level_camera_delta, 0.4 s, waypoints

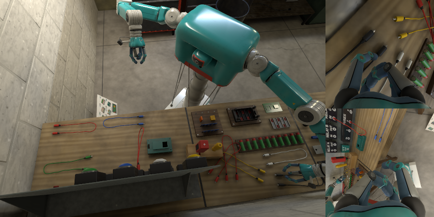R -125 731 619, 5 78 -63, 33 58 74, 0, tips 0 22 80, 15 0 123, 0 -7 98, -15 0 123. L 686 972 59, -59 80 -5, -80 -59 -7, 0, tips 0 -22 80, 15 0 123, 0 7 98, -15 0 123. Base. Camera 1860, 1 91 42, 100 -1 0

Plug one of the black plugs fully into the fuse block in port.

Rt500501505i500500500m500490489r500500500 L481514495500500500500t500499505i500500500m500509489r500500500 B500500500
